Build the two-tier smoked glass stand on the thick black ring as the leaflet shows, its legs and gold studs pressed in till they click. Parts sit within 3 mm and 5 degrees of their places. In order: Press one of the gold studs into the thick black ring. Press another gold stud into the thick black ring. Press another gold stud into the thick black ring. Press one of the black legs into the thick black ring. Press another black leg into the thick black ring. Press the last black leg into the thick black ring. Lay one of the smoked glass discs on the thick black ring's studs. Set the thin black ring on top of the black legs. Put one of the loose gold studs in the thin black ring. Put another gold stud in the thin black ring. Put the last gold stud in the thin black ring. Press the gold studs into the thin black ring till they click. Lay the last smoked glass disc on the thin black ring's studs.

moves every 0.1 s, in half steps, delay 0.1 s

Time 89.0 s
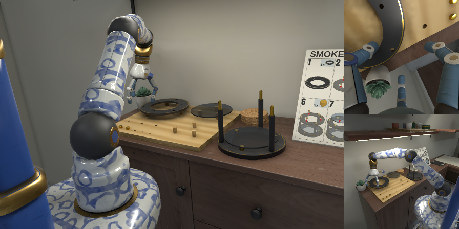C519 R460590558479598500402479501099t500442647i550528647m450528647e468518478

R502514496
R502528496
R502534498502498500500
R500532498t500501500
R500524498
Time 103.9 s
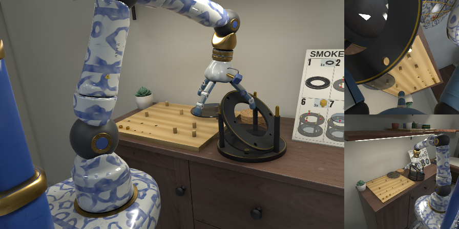C519 R531579473483598505402482513142t500393628i592552632m410552632e477491428

R508492497508512517500t500512510i489494508m511494508
R510490497508512517500t500513510i490494508m509495507
R515488496508512517500t500512508i491495507m509495507
R517484496508512519500t500512507i489494507m511494507
R519482496508514519500t500510506i489494506m511493506
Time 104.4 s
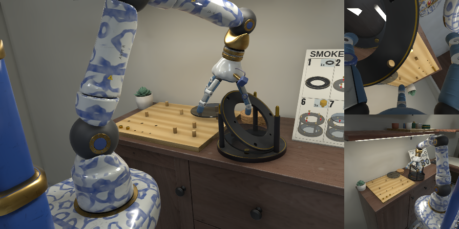C519 R534576472469594515408466521142t500412643i577544643m424544643e483494428

R519482496508514519500t500508503i489494504m512493503
R519482494508512517500t500507502i492495502m509495501
R519482494510512517500t500506500i491495501m510494500
R519482494510512517500t500505500i490494500m510494500
R519482494508512519500t500506500i490494500m510494500
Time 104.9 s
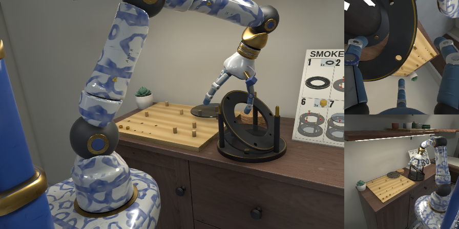C519 R538571471458587525417452528132t500423647i563537647m439535647e489496428

R519484496508512519500t500510500i491494500m510494500
R519484496508514517500t500510500i492495500m504498500
R519482496508514517500t500509500i496498500m504498500
R517482494508512519500t500508500i496498500
R519482494510512519500t500506500i500501500m501500500
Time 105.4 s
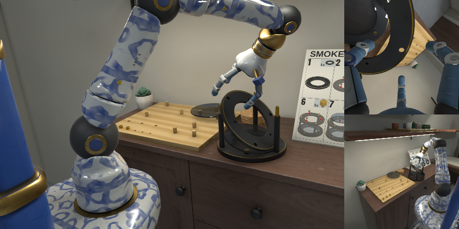C519 R543566470447576538431436533105t500437647i552530647m449530647e499501426

R517482496510512517500t500507501i485491500m514492500
R517484496508514517500t500498500i499500500m501499500
R515486496508514519500t500502500m499500500
R513490495508512519500t500501499i506503499
R508492497508512517500
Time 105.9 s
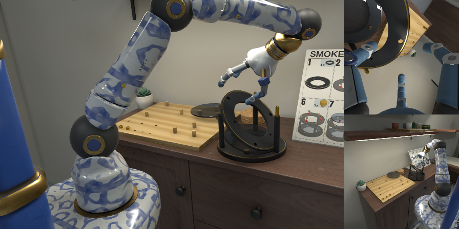C519 R546562469442565549445424535097t500441647i548528647m452527647e504505424

R506494499510512517500i501500500
R504496498510512517500
R504498498507508513500
R500500498501504506500
R500500500
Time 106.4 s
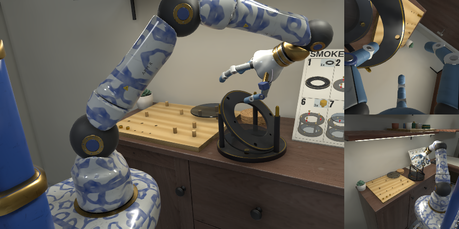C519 R548560469439553558459415534099t500443646i550529647m450528647e508508422

hold
hold
R491508507
R482520514500502498500
R478524518
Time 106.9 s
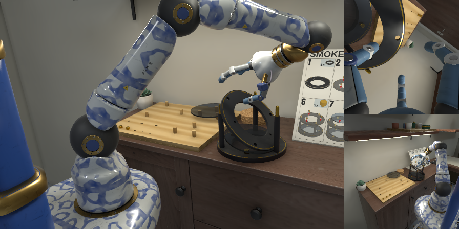C519 R546562470439554559459416534099t500443646i550529647m450528647e507507422

R482522516
R487518513500500498500
R489514509t500502500i499500500m501500500
R493510505t500505500i496498500m504498500
R498506504
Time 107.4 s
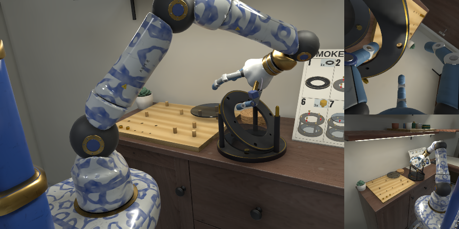C519 R543567473440554559458416534096t500445646i549528647m451528647e505506423

Ri496498500m504498500
R498500502i496498500m504498500
Rt500501500i496498500m504498500
Rt500503500i496497500m504498500
Rt500505500i496497500m504497500
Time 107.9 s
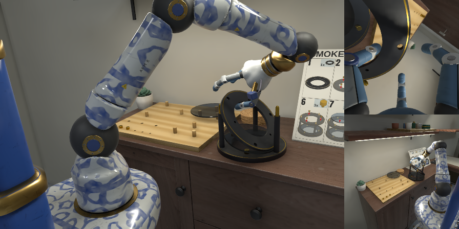C519 R542567474440554559458416534084t500449646i543525647m457525647e505505423

Ri496497500m504497500
Rt500499500i496498500m504497500
Ri496498500m504498500
Rt500499500i495498500m505498500
Ri495498500m505498500
Ri495497500m505497500
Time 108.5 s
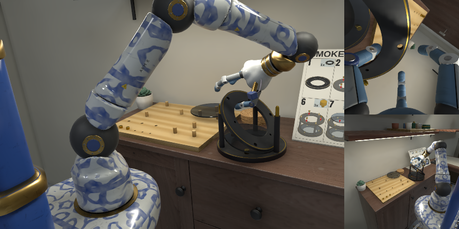C519 R542567474440554559458416534077t500448647i538522647m462522647e505505423

Ri495497500m505497500
Ri496497500m505497500
Ri495497500m505497500
Ri495497500m505497500
Ri495497500m505497500
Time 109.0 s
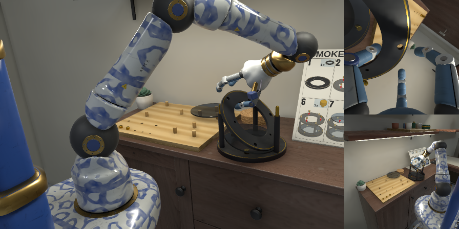C519 R542567474440554559458416534066t500448647i531518647m469518647e505505423

Ri495497500m505497500
Ri495497500m505497500
Ri495497500m505497500
Ri495497500m505497500
Ri495497500m505497500
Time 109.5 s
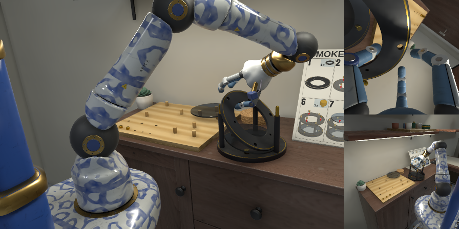C519 R542567474440554559458416534054t500448647i523514647m477513647e505505423

Ri495497500m505497500
Ri495497500m505497500
Ri495497500m505497500
Ri495497500m505497500
Ri495497500m505497500
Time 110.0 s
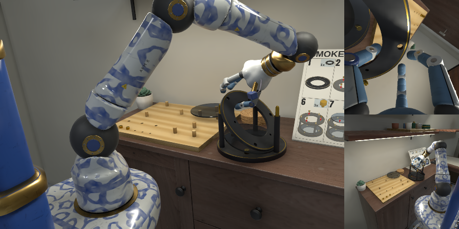C519 R542567474440554559458416534045t500448647i517510647m483510647e505505423

Ri495497499m505497499
Ri495497499m505497499
Ri495497500m505497500
hold
Ri496498500m504497500
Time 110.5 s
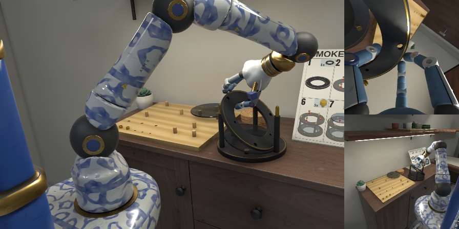C519 R542567474440554559458416534033t500448647i510506647m491506647e505505423

Ri495497500m505497500
Rt500505500i494496497m506496497
Rt500527495i473484477m527484477
Rt500545484i460477451m540477450
Rt500552477i457476438m543476437
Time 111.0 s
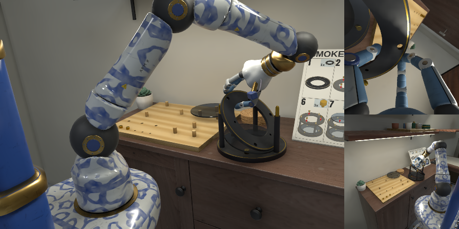C519 R542567474440554559458416534026t500450647i506503646m494503646e505505423

Ri458476440m542476439
Rt500550477i457475440m544475439
hold
hold
R502498498498500498500
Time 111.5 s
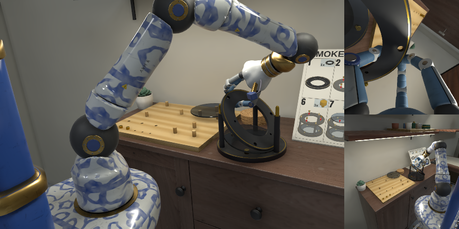C519 R542568474439553559459415534021t500455645i504503645m496503645e505506423

R502496498
R500492498
R500490498
R500490500
R500492500
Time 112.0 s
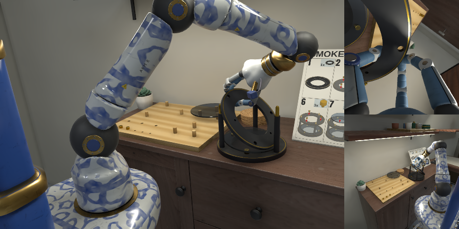C519 R542566474439553559459415534021t500455645i504503645m496503645e505505423

R500490500
R500488500
R500486500
R498482502
R498476502
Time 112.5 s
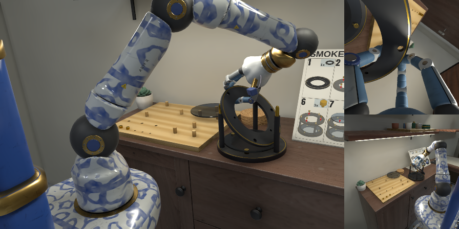C519 R542564474440553559459415534021t500455645i504503645m496503645e504505423

R498472502
R498472502496500498500
R498474504
R498478504498500498500
hold
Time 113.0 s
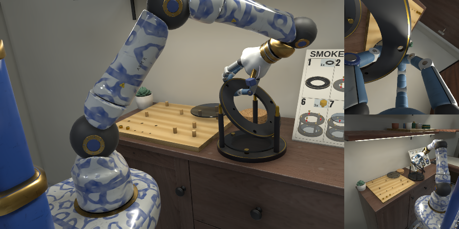C519 R542558475440554559458416535021t500455645i504503645m496503645e502503423

R500494498
hold
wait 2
R500498500
R496494502
R489490507494500495500
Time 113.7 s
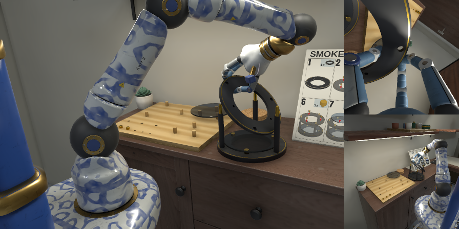C519 R541557475440554559458416535021t500456645i504503645m496503645e502503423

R482486514491500491500
R478488518487500487500
R478490520484500484500
R474496521482500484500t500523488i453485443m547485442
R473500523480500482500
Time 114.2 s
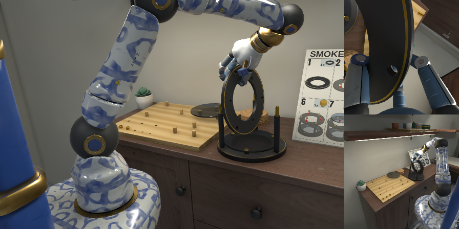C519 R537555479445564553452423542011t500481637i504490641m496490642e493498425

R478502518482500482500m547485441
R489502509t500525485i453486439m547486438
R498498502494500495500t500527483i453486438m548486437
Ri453486437
Rt500523485i454486443m546486442
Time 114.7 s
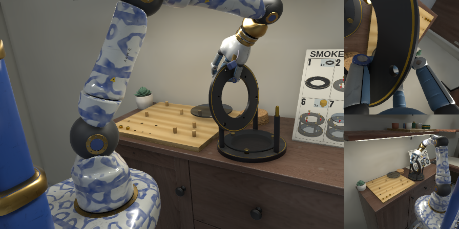C519 R533556482451574547445432549012t500481640i504489644m496489644e488496426

R500500500500500500500t500518490i458488453m543488452
Rt500512493i462490462m538490461
Rt500506497i467492472m533492471
Rt500501499i474496480m527496480
Rt500495502i481500488m520500488
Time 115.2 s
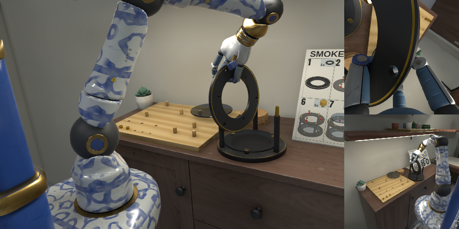C519 R533556482451573547446432549014t500479640i504489644m495489644e489496426

Rt500490503i489504494m512504494
Rt500485504i496508500m504508500
Rt500499500i485501491m515501490
Rt500523490i467488467m532488466
Rt500542476i458480438m542480437
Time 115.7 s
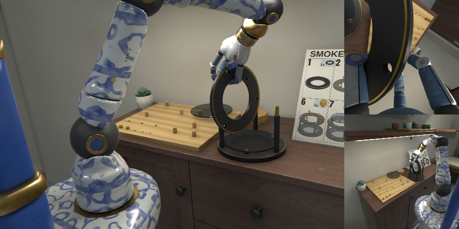C519 R533556482451573547446432549016t500467644i505494644m495494645e489496426

Ri459483438m541483438
Rt500524486i462488451m538488451
Rt500519490i466491462m535491462
Rt500513494i470493471m531493471
Rt500507497i475496479m526496479
Rt500501500i480499487m520499487
Rt500495502i487502494m514503494
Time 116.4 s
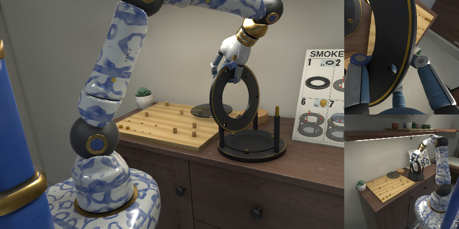C519 R533556482451573547445432549017t500477640i505488640m495488641e489496426

Rt500489504i494506500m507506500
Rt500486504i499509503m501509503
Rt500506498i481498488m519498488
Rt500529485i465486460m535485460
Rt500543473i459480437m541480436
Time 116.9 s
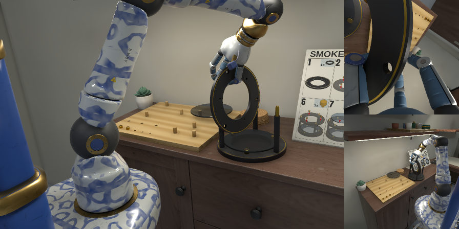C519 R533556482451573547446432549015t500476641i505490641m495490641e489496426

Rt500531480i460485443m540485442
Rt500523486i463489454m538489453
Rt500518491i466491465m535491464
Rt500512494i470494473m531494472
Rt500507497i475496481m526496480
Rt500501500i481500489m520500488
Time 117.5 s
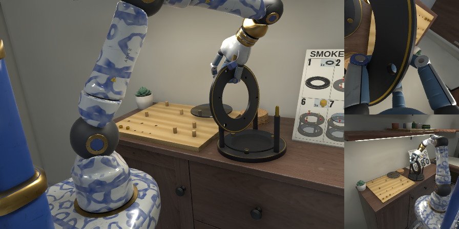C519 R533556482451573547446432549017t500477640i504487639m495487639e489496426

Rt500495502i487503495m514503495
Rt500489504i494507501m507507501
Rt500486504i499510504m501510504
Rt500508497i480497486m521497485
Rt500531484i464485458m536485457
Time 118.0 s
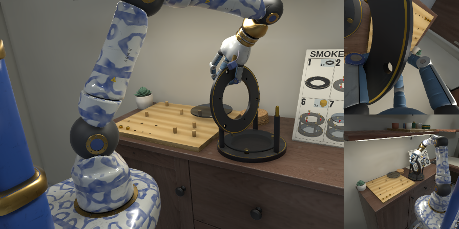C519 R533556482451573547446432549019t500464645i506495644m494495644e489496426

Rt500543473i459480437m541480436
Rt500529481i461486445m540486444
Rt500521488i464489458m537489457
Rt500516492i467492468m533492467
Rt500510495i472494476m529494475
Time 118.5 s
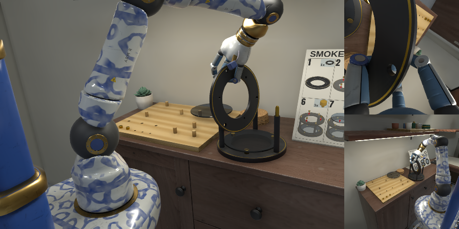C519 R533556482451573547446432549017t500478640i504487638m495487639e489496426

Rt500505498i477497484m524497483
Rt500499500i483501490m518501490
Rt500493503i489505498m512505497
Rt500487504i496509503m504509502
Ri497508503m504508503
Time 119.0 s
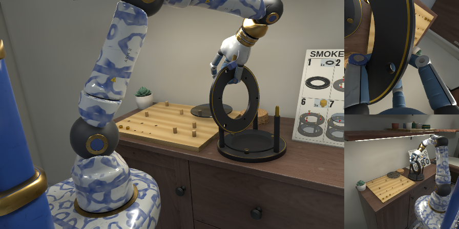C519 R533556482451573547446432549018t500469643i505491642m494491642e489496426

Rt500514495i476493480m524493480
Rt500536481i463482452m538482451
Rt500542474i460481438m541480437
Rt500528482i461487446m540487445
Rt500522487i464490458m537490457
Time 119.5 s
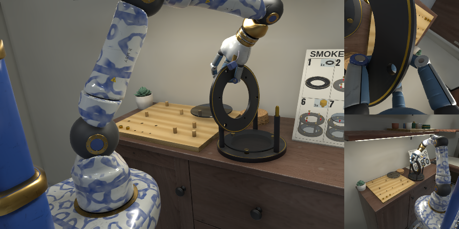C519 R533556482451573547446432549018t500478640i504487638m495486639e489496426

Rt500516491i468492468m534492467
Rt500511495i472495476m529495475
Rt500505498i477497484m524498483
Rt500499500i483501491m518501490
Rt500493502i489505497m512505497
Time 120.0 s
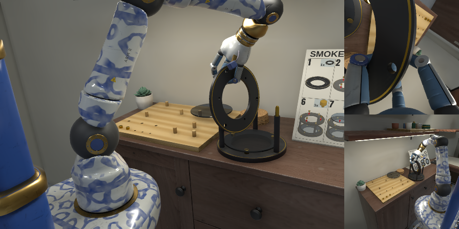C519 R533556482451573547446432549019t500476641i504487639m495487640e489496426

Rt500487504i496509503m505509503
Ri497508503m504508503
Rt500514495i476494481m524493480
Rt500536481i462483452m538482451
Rt500542474i460481437m541481436
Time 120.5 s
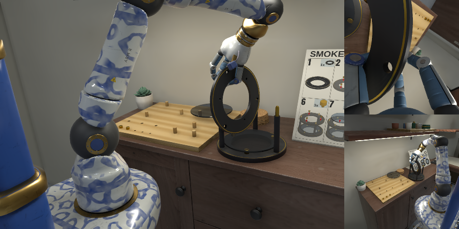C519 R533556482451573547446432549016t500472642i505491642m495491642e489496426

Rt500528482i461487446m540487444
Rt500521488i464489459m538490457
Rt500516492i468492468m534492466
Rt500510495i472494476m530495475
Rt500504498i477497484m525497483
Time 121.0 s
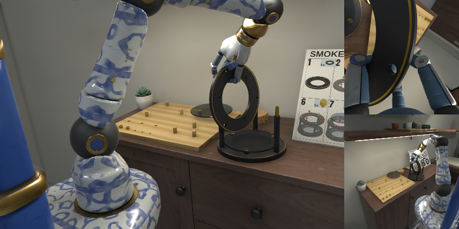C519 R533556482451573547445432549017t500478640i504487638m495487639e489496426

Rt500499501i483501491m519501490
Rt500493503i490504498m512505497
Rt500487504i497508503m505509502
Ri497508503m504508502
Rt500514495i476494481m525493480
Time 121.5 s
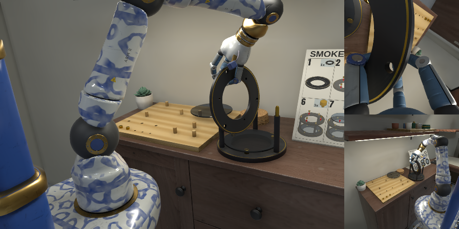C519 R533556482451573547446432549019t500464644i506494644m494494644e489496426

Rt500536481i463483452m538482451
Rt500542475i460481438m541481437
Rt500528482i461487446m540487444
Rt500522487i464490458m538490456
Rt500516491i468492467m534492466
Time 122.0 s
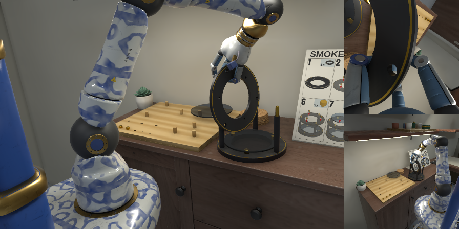C519 R533556482451573547446432549017t500478640i504487638m495486639e489496426

Rt500510495i472494476m530495475
Rt500504498i477497484m525497483
Rt500499501i483501491m519501490
R500496498t500493502i490504497m512505496
R504494498500500500500t500487504i497508503m505509502
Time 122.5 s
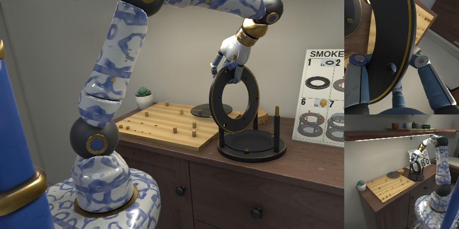C519 R533556482451573547446432549019t500474642i505488640m494488641e489496426

R510490497502500502500i497508503m504508502
R515486494504500504500t500514495i476494481m525493480
R519482492505502507500t500536481i463483452m538482451
R523476490505502507500t500542475i460481438m541481437
R529474493505504507500t500528482i461487446m540487444
